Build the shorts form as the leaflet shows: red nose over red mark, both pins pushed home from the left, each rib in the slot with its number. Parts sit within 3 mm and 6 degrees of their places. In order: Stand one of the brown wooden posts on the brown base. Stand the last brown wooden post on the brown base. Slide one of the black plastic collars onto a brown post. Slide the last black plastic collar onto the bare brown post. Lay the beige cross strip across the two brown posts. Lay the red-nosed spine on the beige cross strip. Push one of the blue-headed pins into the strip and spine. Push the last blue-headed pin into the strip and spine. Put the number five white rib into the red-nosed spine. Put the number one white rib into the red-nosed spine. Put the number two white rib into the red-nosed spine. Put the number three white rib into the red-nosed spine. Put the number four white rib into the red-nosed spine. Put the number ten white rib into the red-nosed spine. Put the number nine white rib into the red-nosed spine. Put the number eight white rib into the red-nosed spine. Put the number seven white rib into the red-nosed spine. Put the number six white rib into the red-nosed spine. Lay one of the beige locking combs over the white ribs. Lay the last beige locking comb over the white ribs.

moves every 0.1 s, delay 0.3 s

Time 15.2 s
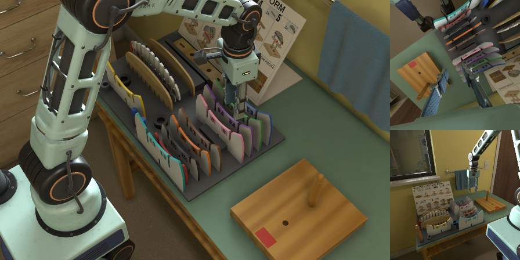C552 R517734454500600499462501593042e461617405

R458499534
R458499534501500501496
R458499533
R458499534
R458499534
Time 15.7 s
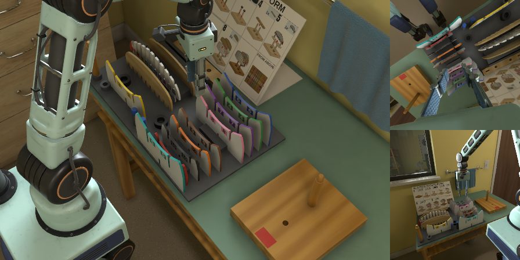C552 R493733472500600499462501593042e453616409

R457499534
R457499534
R458500533
R458500533
R459499533
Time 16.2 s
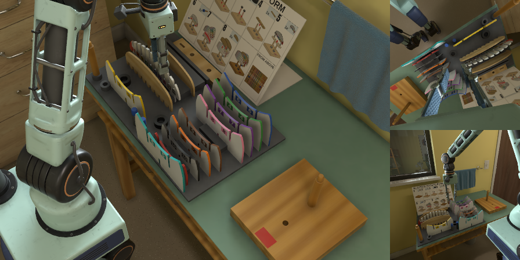C552 R470733489500600500462500593038e448617417

R458499534
R458499534
R457499534
R458499533
R457501534
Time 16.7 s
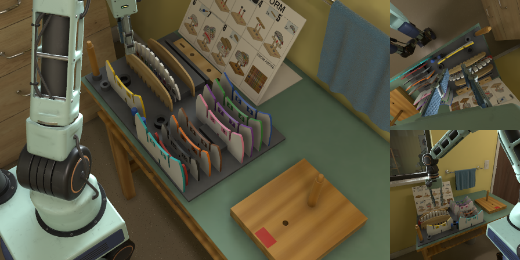C552 R446732507500600499462500593038e443622428

R458504533
R464512529
R471521524
R480528516
R489530509e499516514
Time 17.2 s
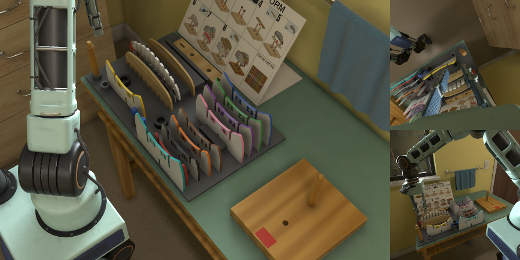C552 R423733525499600499462501593038e435631442

R496524504
R500515501
R499507500
hold
hold
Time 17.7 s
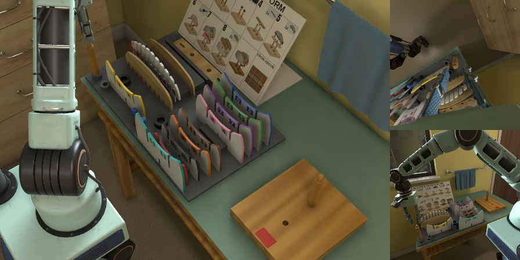C552 R415747531499600499463500593038e432641452

hold
R500505500
R501511500
R501518499
R500523499
R500524500
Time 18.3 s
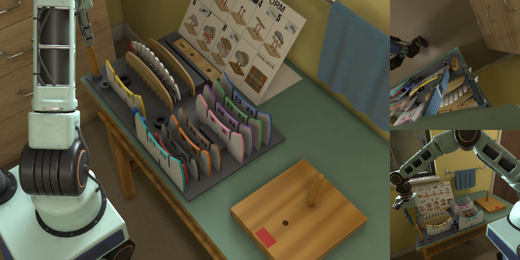C552 R415749531499600500463500593038e432642453

R500523500
R500518500
R500513500
R501507500
hold
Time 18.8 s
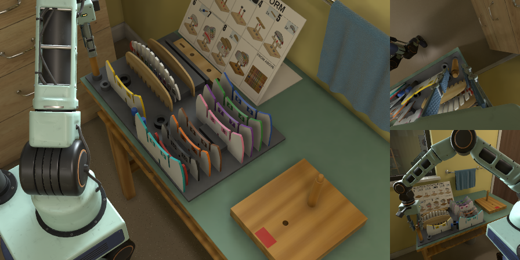C552 R415761531499600500463500593038e432647456

hold
R500499500500500500462
hold
hold
hold
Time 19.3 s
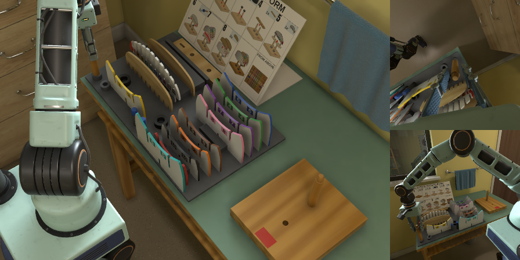C552 R415763531499600500463500593038e431648457

hold
hold
hold
hold
R500496500
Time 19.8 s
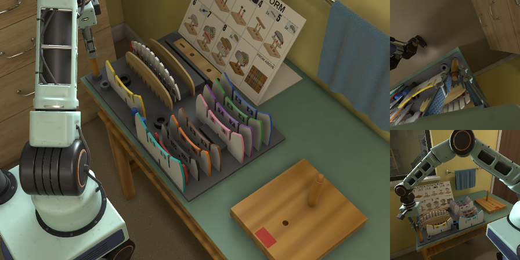C552 R415763531499600500463500593020e431648457

R500490500
R500483500
R500478499
R500468499
R502459498
R507453493
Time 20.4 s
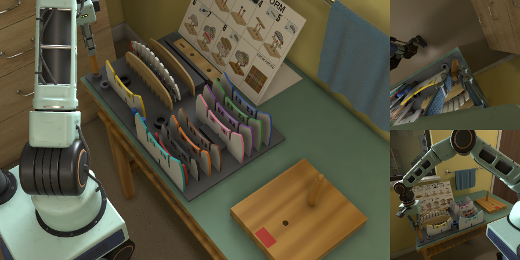C552 R415759531499600500463500593020e432646456

R513453487499500500500
R521459479
R528468472
R534480466
R538490463
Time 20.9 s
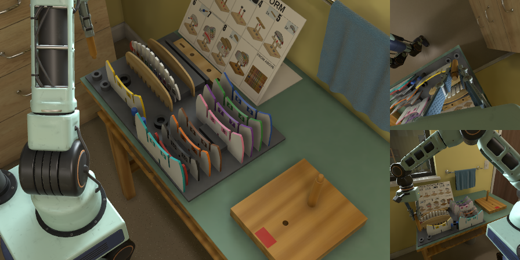C552 R418737528499600500462499593020e433636447

R538498462
R538502463
R538503462
R538503462
R539503462
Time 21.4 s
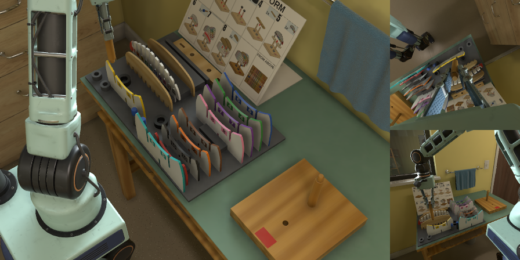C552 R437728510499600500462499593020e440622429

R538503463
R538503462
R538503461
R538503461
R538503463
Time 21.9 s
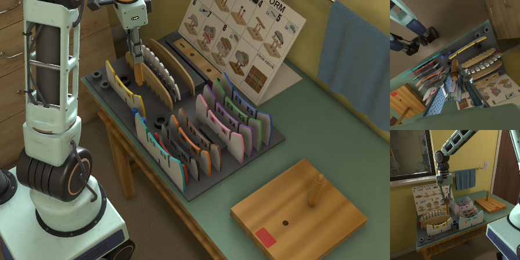C552 R458730490499600500462500593020e444616415

R538503462
R538503462
R538503462
R538503463
R537503463
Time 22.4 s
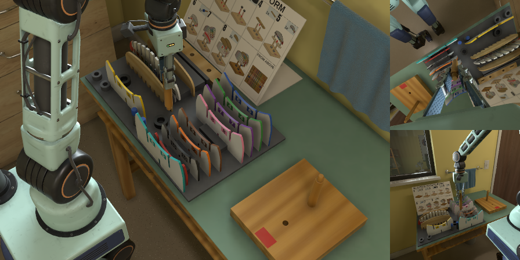C552 R480731469499600500462500593020e445613405

R538503462
R538503461
R538503462
R538503463
R538503462
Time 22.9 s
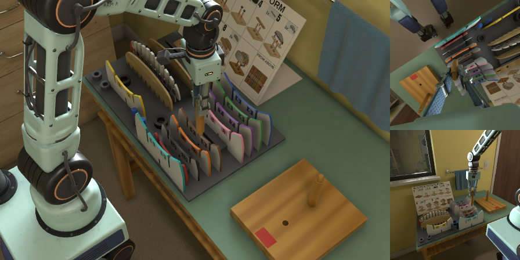C552 R501733449499600500462500593020e449613400

R538503462
R538503462
R537503463
R537504462
R538505462
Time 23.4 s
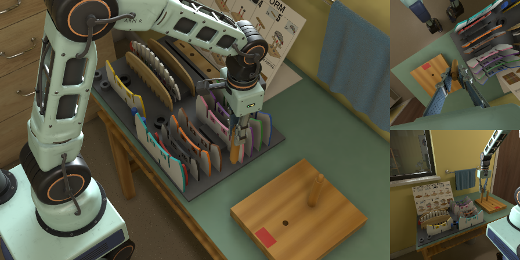C552 R522735429499600500462499593020e458614398

R538507463
R533515468
R527524473
R517530482
R510531490
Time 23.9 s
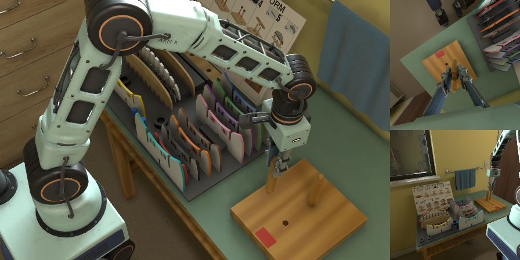C552 R543737409499600500462499593020e472620396

R504524496
R501515499
R499507500
hold
R500500500
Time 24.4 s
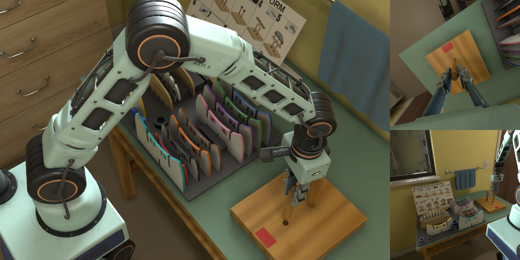C552 R552752400499600500462499593020e484627395

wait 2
R500503500
R500506500
R500508501
R500508501
R500508500
